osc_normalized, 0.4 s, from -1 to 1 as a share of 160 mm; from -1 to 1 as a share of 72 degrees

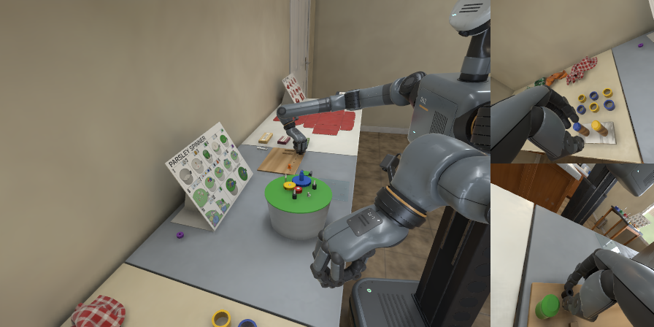R 489 -478 25, 0 -1 -100, -67 74 0, 1, tips 16 33 123, 24 58 125, 6 44 72, -13 41 63. L 475 519 289, -1 -1 -100, -97 -25 1, 23, tips 16 -27 124, 25 -67 125, 6 -67 125, -13 -40 66. Base. Camera 565 835 662, 15 -87 -47, -99 -13 -7

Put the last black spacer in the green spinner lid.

[-0.001, 0.003, 0.018, 0.000, 0.000, 0.000, 0.99, 0.000, 0.007, -0.002, 0.000, -0.006, -0.003, 0.000, 0.000, -0.018, -0.001, 0.000, -0.023, 0.000, 0.000, 0.000, 0.000, 0.000, 0.000, 0.51, 0.000, 0.000, 0.000, 0.000, 0.000, 0.000, 0.000, 0.000, 0.000, 0.000, 0.000, 0.000, 0.000, 0.000, 0.000]
